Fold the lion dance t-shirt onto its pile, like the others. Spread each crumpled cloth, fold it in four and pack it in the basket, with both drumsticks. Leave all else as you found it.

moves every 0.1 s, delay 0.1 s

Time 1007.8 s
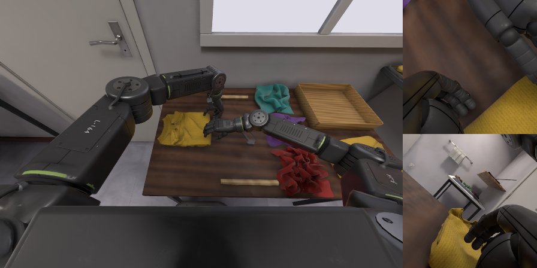C558 R510629323449586502414449503042t513512604i518567605m504566605r489567602l477569592e605587276 L510630352449586499414449499041t513487604i518434605m503433605r490433602l477432592e454563311 E500558

R500511499
hold
hold
hold
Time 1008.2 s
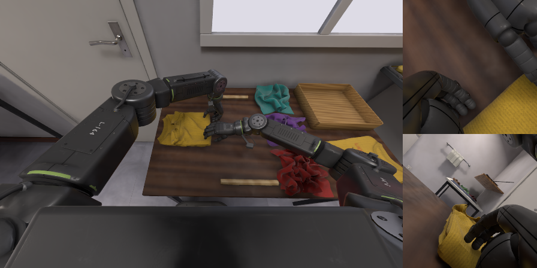C558 R510633324447585503415447503041t513513604i518567605m504566605r489567602l477569592e604591274 L510633353447585499415447499041t513487604i518434605m503433605r490433602l477432592e457565310 E500558

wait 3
Rt500498501 L498499499
hold
hold
L498500499
Rt500497500
hold
hold
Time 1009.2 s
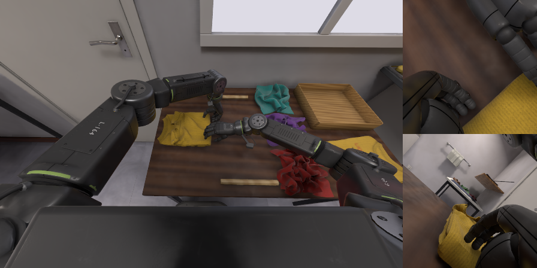C558 R510633324447585503415447503041t513513605i518567605m504566605r489567602l477569592e604591274 L509633353447585499415447499041t513487604i518434605m503433605r490433602l477432592e456565310 E500558

R496500499 L497499499
R494500499t500496500 L495499499
R491500499 L492499499
R488500499e494501507 L490499499
R487500499e493501508 L489499499e492496502
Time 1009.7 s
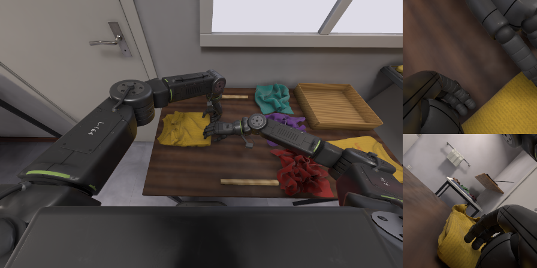C558 R509633324447585503415447503043t512512605i518567605m504566605r489567602l477569592e603591274 L508633353447585499415447499041t513487604i518434605m503433605r490433602l477432592e455565310 E500558

R486500499e493501508 L488499499
R486500498 L488499499
R486500498t500499500 L488499498
R487500498499500500500 L489499499499500500500
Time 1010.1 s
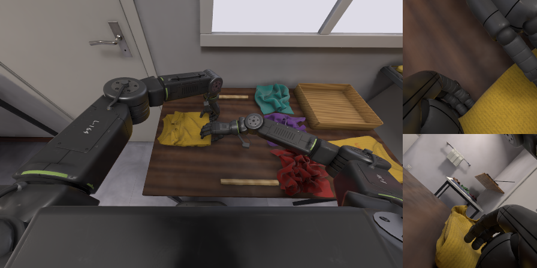C558 R506632324447585503415447503043t513511605i518567605m504566605r489567602l477569592e602591276 L505632353447585500415447499041t513487604i518434605m503433605r490433602l477432592e452564311 E500558

R489500499 L490499499
R492500499
hold
hold
